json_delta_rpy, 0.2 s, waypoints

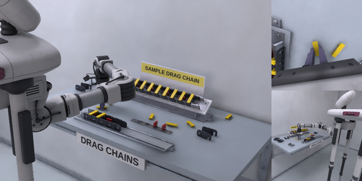R 743 250 871, 0 1 -100, 73 69 1, 15. Base. Camera -379 -1183 1674, 64 68 -37, 74 -67 4

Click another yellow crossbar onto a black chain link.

{"arm": {"position": {"x": 0.0, "y": 0.0, "z": 8.0}, "grip": 0.06}}
